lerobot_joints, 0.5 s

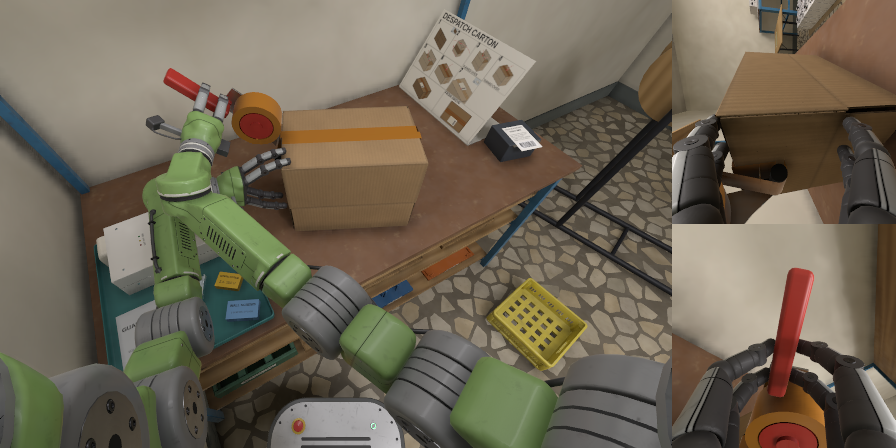R joints -51 37 29 36 -64 -57 121, 694 266 353, 100 6 0, 4 -53 85, 16, tips 20 -14 147, 18 18 146, -18 10 144, -18 -22 147. L joints 20 13 29 55 113 -108 -49, 629 135 182, 37 -91 -19, -6 18 -98, 126, tips 18 74 147, 18 -74 146, -18 -74 147, -18 74 147. Torso joints 671. Base. Head 0 55. Camera 104 2 747, 57 0 -82, 0 -100 0
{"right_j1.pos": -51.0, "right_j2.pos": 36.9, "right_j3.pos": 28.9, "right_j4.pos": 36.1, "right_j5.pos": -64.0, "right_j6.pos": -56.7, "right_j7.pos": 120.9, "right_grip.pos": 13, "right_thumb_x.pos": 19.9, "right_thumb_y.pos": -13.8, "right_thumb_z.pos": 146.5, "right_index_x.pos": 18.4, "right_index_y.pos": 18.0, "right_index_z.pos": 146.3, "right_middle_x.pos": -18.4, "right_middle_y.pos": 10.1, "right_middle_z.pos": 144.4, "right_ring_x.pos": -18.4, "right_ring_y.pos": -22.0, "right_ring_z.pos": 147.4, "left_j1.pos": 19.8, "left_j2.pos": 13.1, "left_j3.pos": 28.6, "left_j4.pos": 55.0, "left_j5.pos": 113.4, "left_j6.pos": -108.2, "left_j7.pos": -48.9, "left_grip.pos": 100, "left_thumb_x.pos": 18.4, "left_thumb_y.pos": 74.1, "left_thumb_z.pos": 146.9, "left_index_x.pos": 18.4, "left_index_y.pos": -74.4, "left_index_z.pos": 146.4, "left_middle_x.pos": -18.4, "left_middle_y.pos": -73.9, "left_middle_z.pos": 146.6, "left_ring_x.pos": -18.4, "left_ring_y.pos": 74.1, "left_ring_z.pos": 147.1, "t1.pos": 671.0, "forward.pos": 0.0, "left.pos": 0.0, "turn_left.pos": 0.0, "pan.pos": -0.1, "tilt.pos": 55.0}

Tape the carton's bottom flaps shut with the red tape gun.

{"right_j1.pos": -50.5, "right_j2.pos": 35.1, "right_j3.pos": 31.4, "right_j4.pos": 35.8, "right_j5.pos": -63.4, "right_j6.pos": -56.1, "right_j7.pos": 111.6, "right_grip.pos": 1, "right_thumb_x.pos": 18.9, "right_thumb_y.pos": 9.8, "right_thumb_z.pos": 133.8, "right_index_x.pos": 18.4, "right_index_y.pos": -16.9, "right_index_z.pos": 128.7, "right_middle_x.pos": -18.4, "right_middle_y.pos": -15.9, "right_middle_z.pos": 129.4, "right_ring_x.pos": -18.4, "right_ring_y.pos": 16.3, "right_ring_z.pos": 128.3, "left_j1.pos": 19.8, "left_j2.pos": 13.3, "left_j3.pos": 28.1, "left_j4.pos": 54.3, "left_j5.pos": 112.6, "left_j6.pos": -108.5, "left_j7.pos": -49.0, "left_grip.pos": 94, "left_thumb_x.pos": 18.4, "left_thumb_y.pos": 74.2, "left_thumb_z.pos": 146.8, "left_index_x.pos": 18.4, "left_index_y.pos": -48.9, "left_index_z.pos": 152.5, "left_middle_x.pos": -18.4, "left_middle_y.pos": -59.7, "left_middle_z.pos": 150.9, "left_ring_x.pos": -18.4, "left_ring_y.pos": 74.0, "left_ring_z.pos": 147.2, "t1.pos": 670.7, "forward.pos": -0.1, "left.pos": 0.1, "turn_left.pos": 0.0, "pan.pos": 0.0, "tilt.pos": 55.0}
